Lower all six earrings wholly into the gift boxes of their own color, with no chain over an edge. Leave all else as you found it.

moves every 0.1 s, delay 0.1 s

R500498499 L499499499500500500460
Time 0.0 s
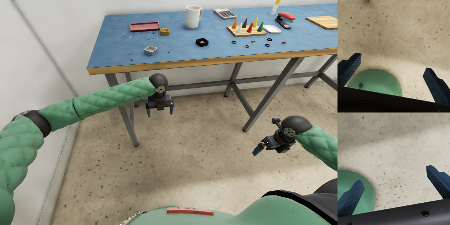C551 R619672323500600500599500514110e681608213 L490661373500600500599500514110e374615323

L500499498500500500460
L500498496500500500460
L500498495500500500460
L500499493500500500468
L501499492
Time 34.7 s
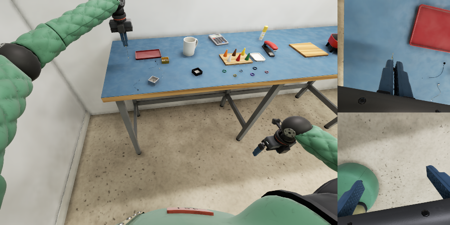C551 R619672322500600500599500514110e681608212 L440606458500600500599500514004e385564344

L523484500
L533488500e528493512
L539495500e532497512
L545498500e537499513
L548499500e540499513
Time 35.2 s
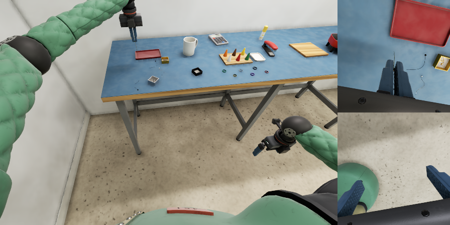C551 R619672322500600500599500514110e681608212 L458602459500600500599500514004e396561349

L548499500
L547498501
L545497500
L542498500
L536498500
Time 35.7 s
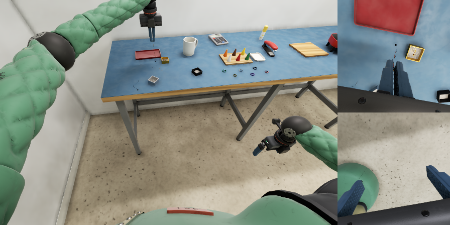C551 R619672322500600500599500514110e680608212 L481601460500600500599500514004e410560353

L528498500e534495506
L519498499
L510498499
hold
L501498498
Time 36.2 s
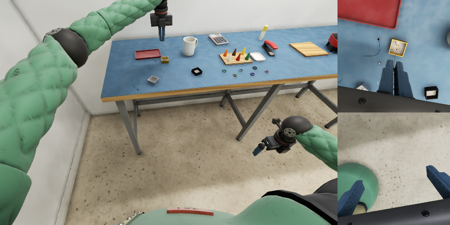C551 R619672322500600500599500514110e680608212 L492601460500600500599500514004e421559355

hold
hold
hold
hold
hold
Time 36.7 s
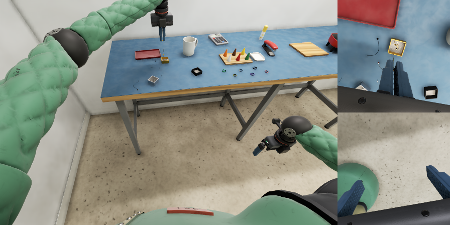C551 R619672322500600500599500514110e680608212 L493601460500600500599500514004e421559355

hold
hold
hold
hold
hold
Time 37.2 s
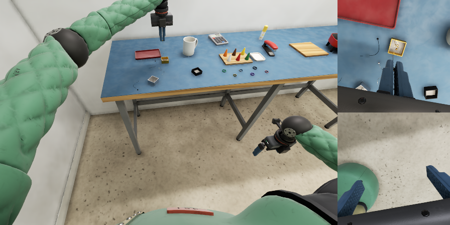C551 R619672322500600500599500514110e680608212 L493601460500600500599500514004e421559355

hold
hold
hold
hold
hold
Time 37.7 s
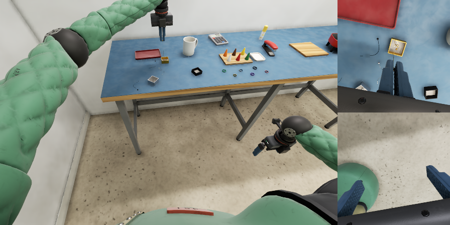C551 R619672322500600500599500514110e680608212 L493601460500600500599500514004e421559355

L499500499
L500506499
L501513498
L500515498
L500513500
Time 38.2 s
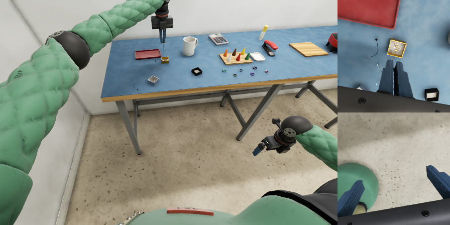C551 R619672322500600500599500514110e680608212 L493606460500600500599500514004e422561355

L503508504
L507504507
L509502509
L509503509
L505505507
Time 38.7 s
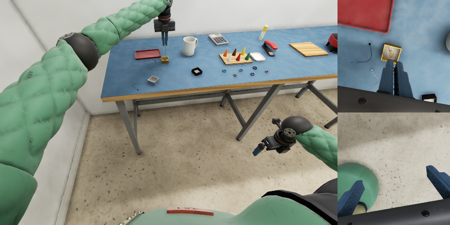C551 R619672322500600500599500514110e680608212 L496609464500600500599500514004e428562356

L503506504
L500509501
L499511498
L498515497
L497517495
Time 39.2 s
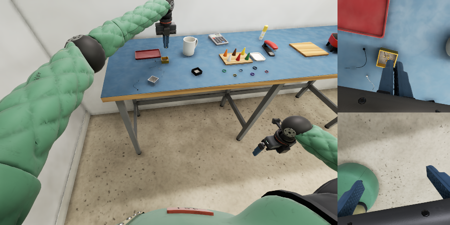C551 R618672322500600500599500514110e680608212 L497615466500600500599500514004e433564356

L496519492
L494519490e497510498
L494518490e498510498
L496514492
L498513493
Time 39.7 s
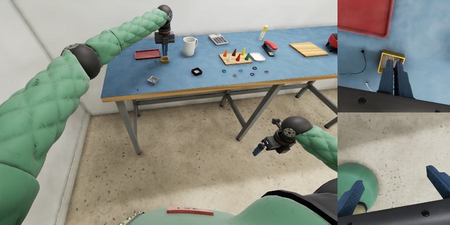C551 R619672322500600500599500514110e680608212 L496626462500600500599500514004e428570355

L498509495
L499504497
hold
hold
hold
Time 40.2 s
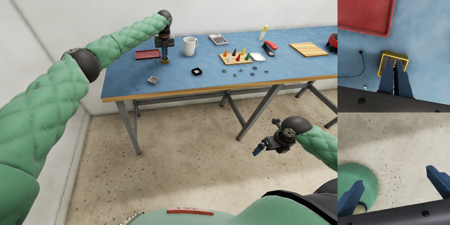C551 R619672322500600500599500514110e680608212 L495630461500600500599500514004e426573354

hold
hold
L499498499500500500510
L499498498500500500508
L499498498
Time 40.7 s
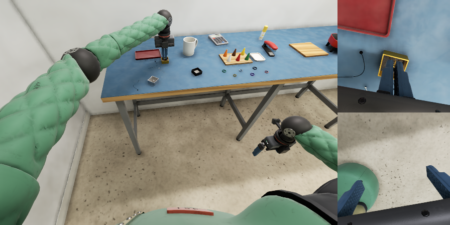C551 R619672322500600500599500514110e680608212 L495630461500600500599500514004e426573354

hold
hold
L499494499500499500500
L499488499500498500510
L491481498500498500500
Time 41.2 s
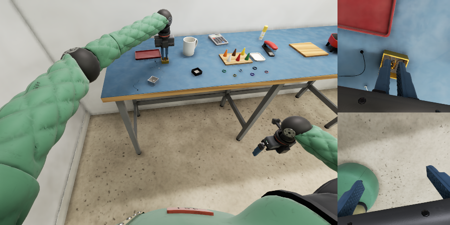C551 R619672322500600500599500514110e680608212 L495628461500600500599500515012e426572354

L478476498501497500500
L466483498501496499500
L461499498500496499500e482502498
L469511498499497500500e491505498
L485514499499497500500
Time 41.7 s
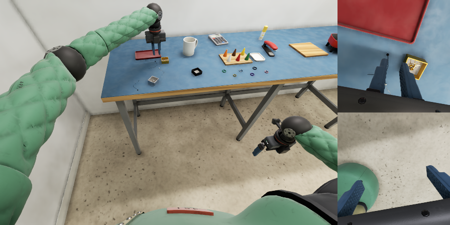C551 R619672322500600500599500514110e681608212 L480624461501600500598499521022e414571353

L496510499500498500500
L499503499
hold
hold
hold
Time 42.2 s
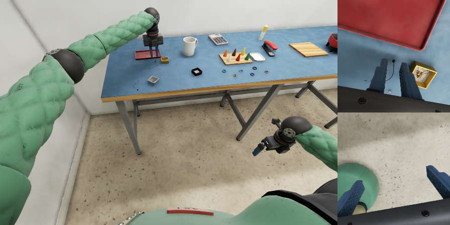C551 R619672322500600500599500514110e680608212 L479627461500600500597500523022e413573352

hold
L500502499
L500505498
L500511498
L499514499
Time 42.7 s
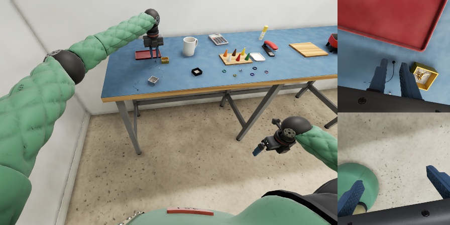C551 R619672322500600500599500514110e680608212 L479630461500600500597500523022e413574352

L499513499
L499508498
L499503498
hold
hold
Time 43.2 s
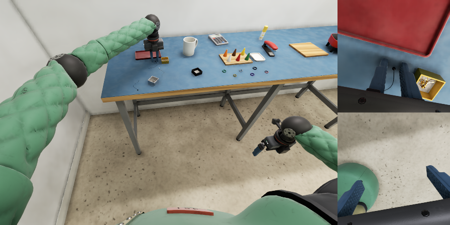C551 R619672322500600500599500514110e680608212 L479635461500600500597500523022e414577352

L500498499500500500478
hold
hold
hold
hold
hold
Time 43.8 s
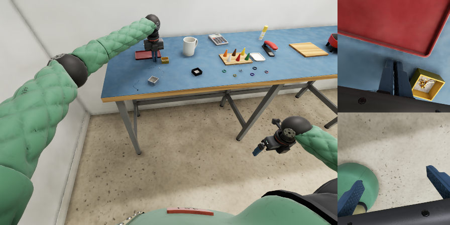C551 R619672322500600500599500514110e680608212 L479635461500600500597500523004e414577352

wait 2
L499491498
L499482498
L499470499
L499465498e507482504
L499465498
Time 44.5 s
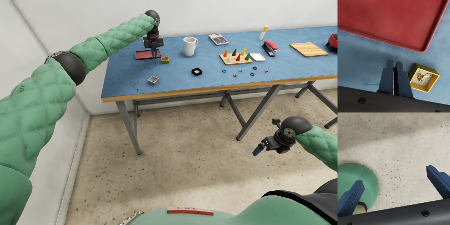C551 R619672322500600500599500514110e680608212 L479628461500600500597500523004e413574352

L499470498
L500476499
L500480499
L499484499
L499487498
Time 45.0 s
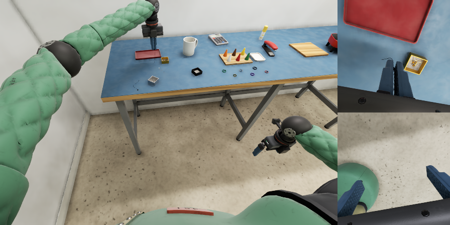C551 R619672322500600500599500514110e680608212 L479613461500600500597500523004e412566353

L499487498
L500487498
L503485497
L507482495
L514482491e513491503
